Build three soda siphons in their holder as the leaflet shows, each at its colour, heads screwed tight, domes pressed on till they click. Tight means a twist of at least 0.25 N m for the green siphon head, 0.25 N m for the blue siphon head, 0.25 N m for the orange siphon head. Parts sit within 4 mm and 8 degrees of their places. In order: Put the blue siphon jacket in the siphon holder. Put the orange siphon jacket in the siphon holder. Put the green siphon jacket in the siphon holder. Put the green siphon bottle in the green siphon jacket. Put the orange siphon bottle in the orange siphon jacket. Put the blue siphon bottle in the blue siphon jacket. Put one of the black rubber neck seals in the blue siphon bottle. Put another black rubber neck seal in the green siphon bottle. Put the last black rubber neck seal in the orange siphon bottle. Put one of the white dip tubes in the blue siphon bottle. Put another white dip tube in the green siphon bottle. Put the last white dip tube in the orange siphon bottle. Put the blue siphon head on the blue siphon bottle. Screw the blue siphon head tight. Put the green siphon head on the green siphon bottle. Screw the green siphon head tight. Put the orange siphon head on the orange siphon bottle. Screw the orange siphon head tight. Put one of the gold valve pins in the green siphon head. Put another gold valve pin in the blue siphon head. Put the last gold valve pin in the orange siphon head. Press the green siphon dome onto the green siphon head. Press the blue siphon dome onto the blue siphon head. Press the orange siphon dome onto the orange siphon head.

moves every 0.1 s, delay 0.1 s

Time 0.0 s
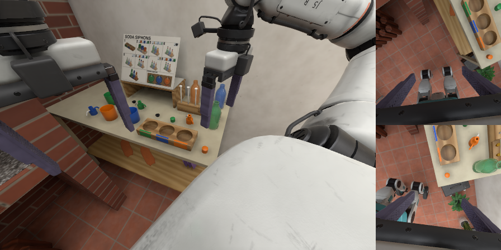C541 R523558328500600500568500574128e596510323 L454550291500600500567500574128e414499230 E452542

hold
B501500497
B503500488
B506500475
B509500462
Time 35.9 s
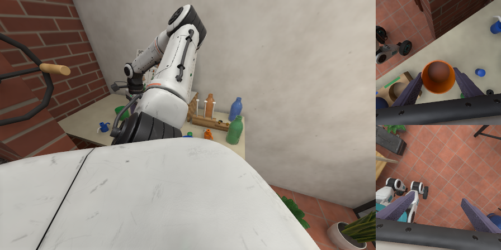C537 R564560152500600500519500402128e516511097 L438602383487599489429499570080e499502355 E579538

L553488480499503499500
L554487481499503500500
L554487481499503500500
L554487480499503499500
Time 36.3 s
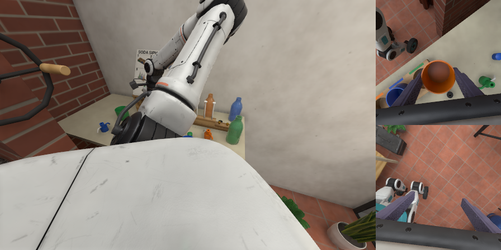C537 R564560152500600500519500402128e516511097 L464596373486598489433499574080e522492337 E579538

L554487480499502499500
L554487481500502499500
L554487481500503499500
L554487481499503499500
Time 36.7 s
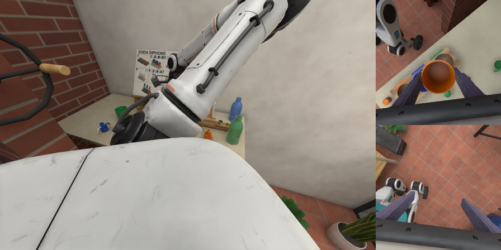C537 R564560152500600500519500402128e516511097 L485591365486598490436499577080e534490322 E579538

L554487481499502499500
L554490481500503499500
L553494481500503499500
L546506484499503499500
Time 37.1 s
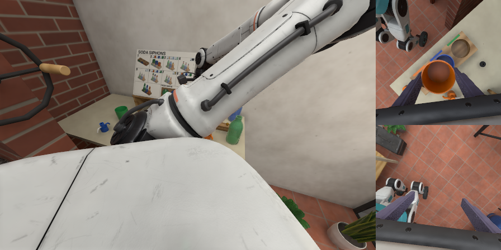C537 R564560152500600500519500402128e516511097 L511586355485598490440499580080e545492296 E579538

L538520488
L525531492500502499500
L514536496
L506530499500501499500
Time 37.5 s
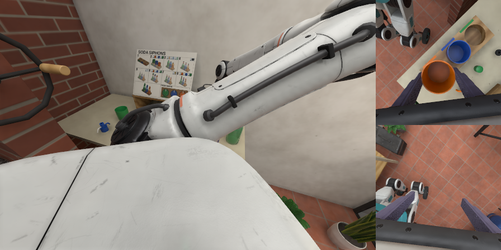C537 R564560152500600500519500402128e516511097 L523599351485598490443499582080e550499292 E579538

L502521501
L500511501
L500503500
hold
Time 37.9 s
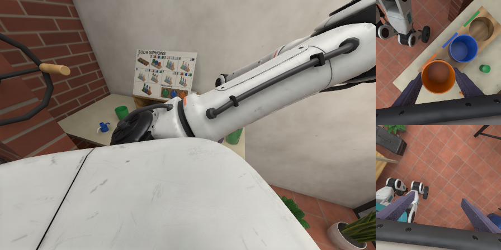C537 R564560152500600500519500402128e516511097 L524605351486598490443500582080e552501295 E579538

hold
L500506500
L500513500501500500500
L500513500
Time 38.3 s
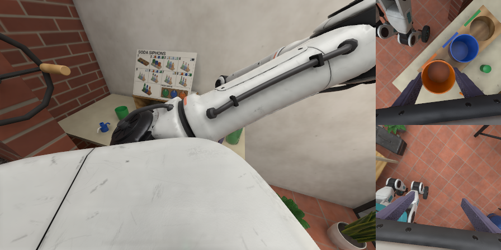C537 R564560152500600500519500402128e516511097 L524607351486599491443499582080e552503295 E579538

L500510500
L500511500
L500513500
L500515500
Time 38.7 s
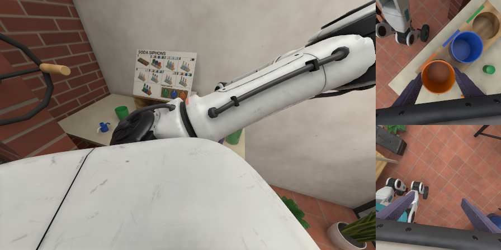C537 R564560152500600500519500402128e516511097 L524612351486599491443499582080e553504297 E579538

L500514500
L500509500
hold
hold
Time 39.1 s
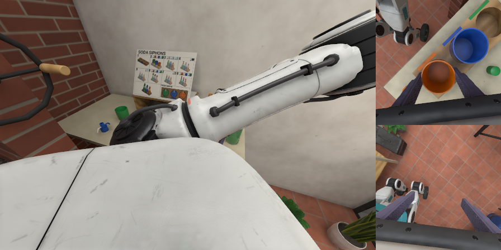C537 R564560152500600500519500402128e516511097 L524617351486599491443499582080e554507299 E579538

L500500500500500500514
hold
hold
hold
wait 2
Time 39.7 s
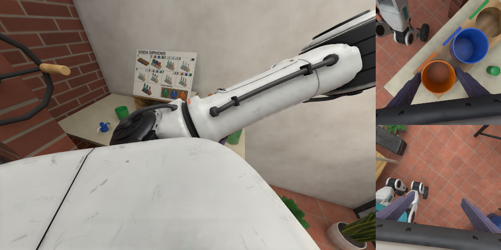C537 R564560152500600500519500402128e516511097 L524617351486599491443499582094e554507299 E579538

L500499500
L500492500
L500484500
L500476500
L500471499500500500518
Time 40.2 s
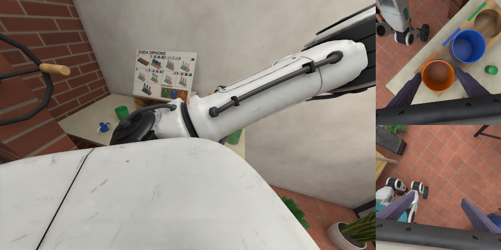C537 R564560152500600500519500402128e516511097 L524612351486599491443499582094e553504296 E579538

L500475500
L500483500
L500492500
hold
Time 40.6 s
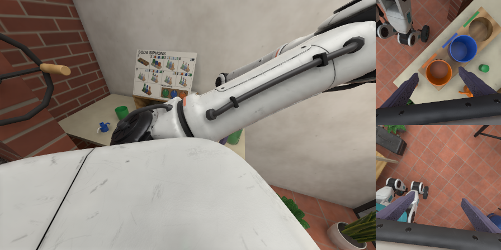C537 R564560152500600500519500402128e516511097 L524602351486599491443499582112e551500293 E579538

hold
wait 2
L500500501
L500499503501498500500
L501498507502494499500
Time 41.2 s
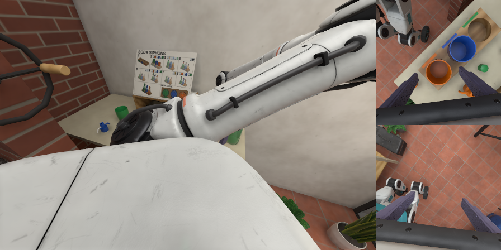C537 R564560152500600500519500402128e516511097 L524602351486599491443499582112e551500293 E579538

L502496512503490497500
L502495518504485496500
L502493524505481495500e494493516
L501491529506477494500
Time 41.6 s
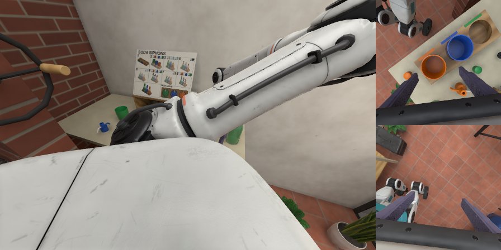C537 R564560152500600500519500402128e516511097 L525600359493600495426498567112e550499299 E579538

L498488533507473493500
L495486538507469492500e490493524
L492485542507465490500e486492528
L487483546507462489500e485493529
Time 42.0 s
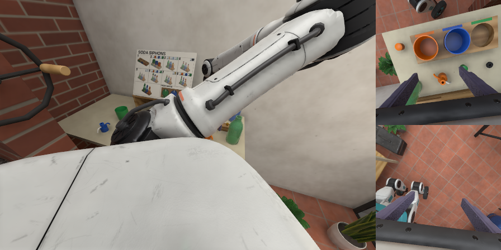C537 R564560152500600500519500402128e516512097 L523595373504600503405503532112e547497306 E579538

L480481549507460489500e483495530
L473480551506458488500e481495531
L466481551506455487500e478497532
L459480550505454486500
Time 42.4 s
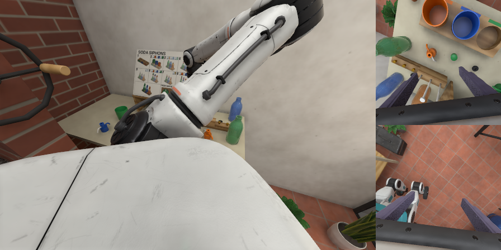C537 R564560152500600500519500402128e516511097 L511585398516596521410523463112e537494324 E579538

L452480548505453485500
L445482546505452484500
L439484542505452483500
L434485537504452483500e469506530
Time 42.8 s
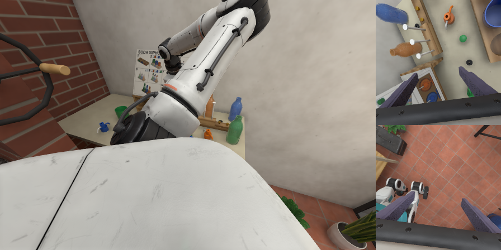C537 R564560152500600500519500402128e516511097 L487577418518590539465543417112e524495338 E579538

L431487531504453482500e469509528
L429491526505455482500e468511526
L427494520505456483500e468513524
L428495515504458483500e468515522
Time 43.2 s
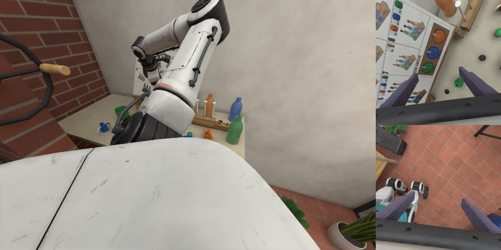C537 R564560152500600500519500402128e516512097 L455573430509584554538547420112e509500351 E579538

L431498510505460483500e468516519
L433501505505462484500e470517516
L437502501505465485500e471518514
L442504499505468486500e473519512
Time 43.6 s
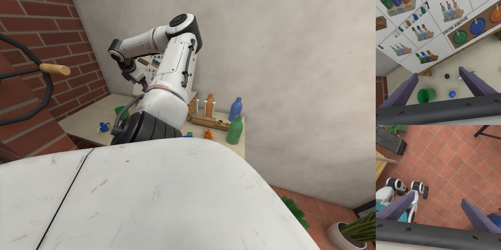C537 R564560152500600500519500402128e516511097 L429573433498580560581536454112e498505357 E579538

L447506497505470487500e475519510
L453507495505473488500e477518508
L458508494505476489500e479516506
L464508494504479490500e482517505
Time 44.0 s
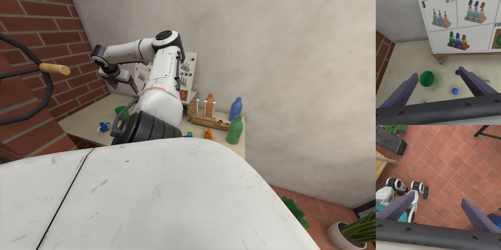C537 R564560152500600500519500402128e516511097 L404576431486577562599517501112e483516362 E579538

L469508494503482492500
L474508494503485493500
L479507495503487494500
L484505496502489495500
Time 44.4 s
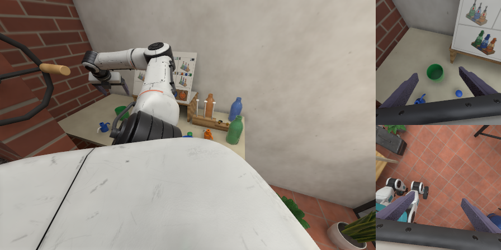C537 R564560152500600500519500402128e516511097 L393580428481577561597504525112e477522364 E579538

L488504497502492497500
L493504498501496498500
L497501499500498499500
L499500500
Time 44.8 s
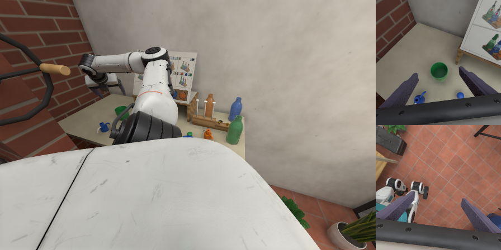C537 R564560152500600500519500402128e516511097 L389581427479577561594500533112e475524364 E579538

hold
hold
L498508505
L496518510
L494527516
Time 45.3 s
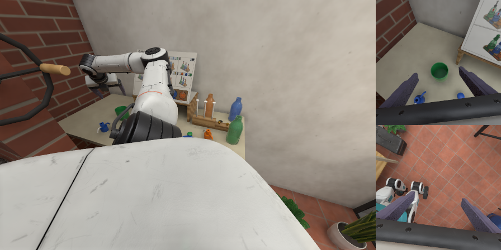C537 R564560152500600500519500402128e516511097 L388583429479577560594500533112e473526364 E579538

L492532521501500500500
L491536522
L492536521
L493535519
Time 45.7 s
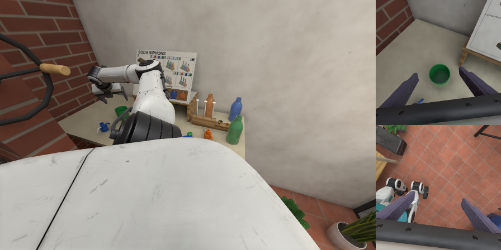C537 R564560152500600500519500402128e516511097 L385596437479577560594500533112e467535364 E579538

L495533515
L497530508
L499526503
L500522500
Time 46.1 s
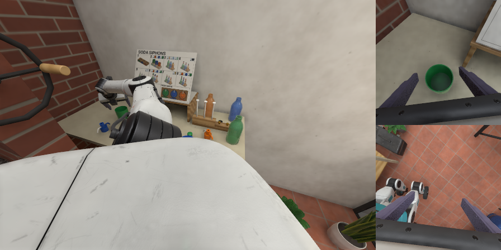C537 R564560152500600500519500402128e516511097 L383612443479577560594500533112e459547361 E579538

L500518500
L500510500
L500503500
hold
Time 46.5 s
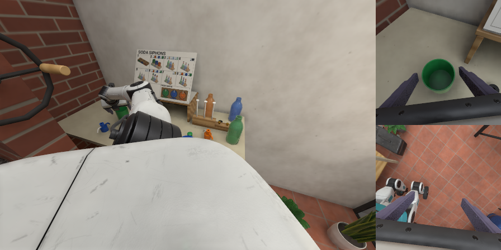C537 R564560152500600500519500402128e516511097 L383619443479577561594500533112e458549360 E579538

L500500500500500500460
L500500500500500500460
L500500500500500500460
hold
L500500500500500500478
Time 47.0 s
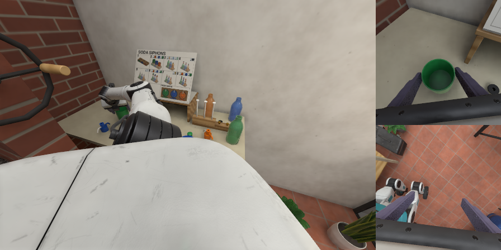C537 R564560152500600500519500402128e516511097 L383619443479576561594500533081e458549360 E579538

hold
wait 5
L500489500500501500500
L502477498500503500500
L511468493500508500500
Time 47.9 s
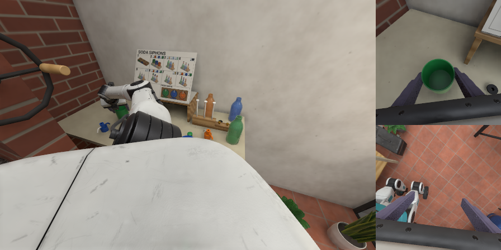C537 R564560152500600500519500402128e516511097 L383615443479576561595500532081e458549360 E579538

L520466486500513501500
L533475476500516500500
L544488467499517500500
L550496462499519500500
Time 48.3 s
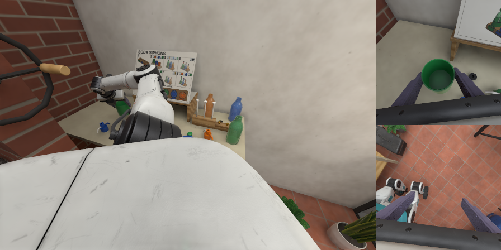C537 R564560152500600500519500402128e516511097 L397603433493576565600501510081e470531364 E579538

L553499461499521499500
L553499460499521499500
L553499460499522499500
L553499460499523499500
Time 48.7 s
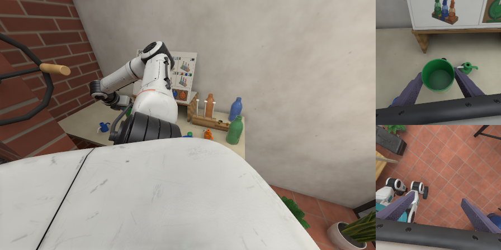C537 R564560152500600500519500402128e516511097 L417602417510576564599501483081e476521363 E579538

L552499459499523499500
L552499458499522499500
L552499458499522500500
L552499459499521500500
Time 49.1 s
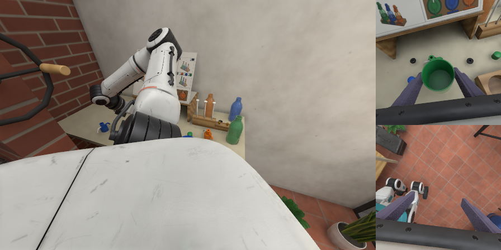C537 R564560152500600500519500402128e516511097 L439601399531576557588501452081e483513361 E579538

L551499458499520499500
L551499458499520499500
L550499459499518499500
L545499462499515499500
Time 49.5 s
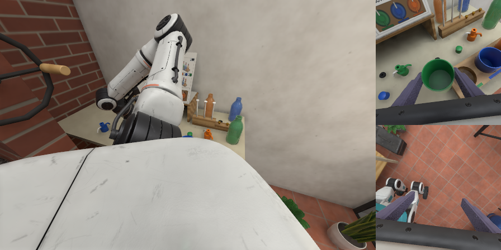C537 R564560152500600500519500402128e516511097 L464601379547576544568501427081e492504357 E579538

L537500468499512499500
L524505479499509500500
L513510489500506500500
L505508496
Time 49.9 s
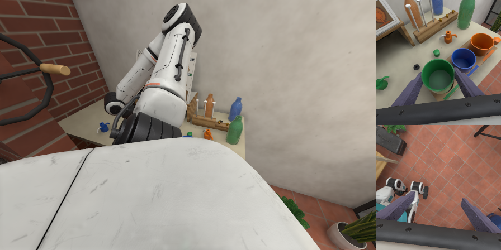C537 R564560152500600500519500402128e516511097 L475602370552577538558501418081e496501355 E579538

hold
L500500499499501500500
hold
L499499501500500500500
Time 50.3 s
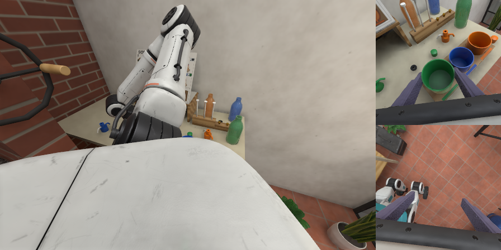C537 R564560152500600500519500402128e516511097 L476603369553577536556500417081e495502356 E579538

L500501501
L501507501
L501512502501500499500
L501512502
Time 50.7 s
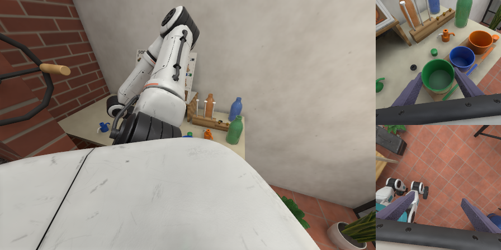C537 R564560152500600500519500402128e516511097 L476605369553576536556500417081e495502356 E579538

L500511500
L500511500
L500513500
L500515500
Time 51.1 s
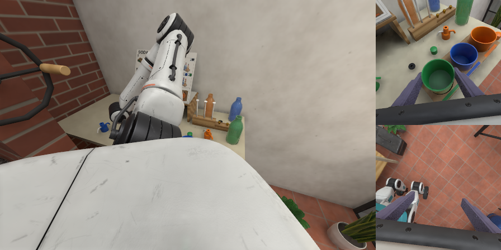C537 R564560152500600500519500402128e516511097 L476612370554576537556500417081e490506359 E579538

L500515500
L500509500
hold
hold
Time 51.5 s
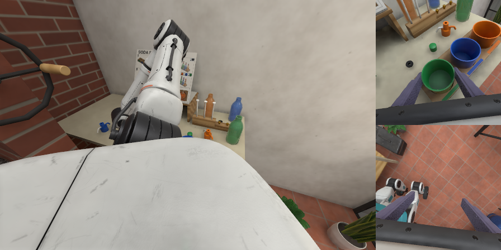C537 R564560152500600500519500402128e516511097 L476616370554576537556500417081e488509360 E579538

L500501500500500500514
L500501500500500500513
hold
hold
L500500500
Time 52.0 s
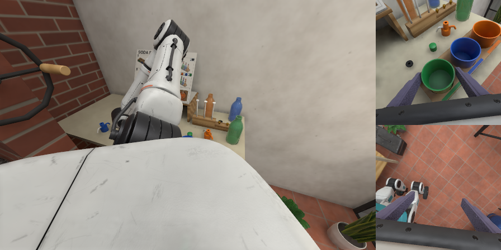C537 R564560152500600500519500402128e516511097 L476616370554576537556500417094e488509360 E579538

hold
L500494500
L500485500
L501475500500501501500
L504467499499504502500
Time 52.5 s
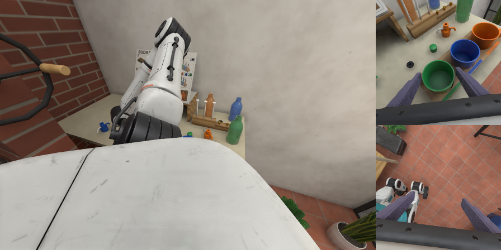C537 R564560152500600500519500402128e516511097 L476613370554576537556500417094e490507359 E579538

L513467501498507502500
L526475503498511503500
L539483504497515505466
L549487505497519507500
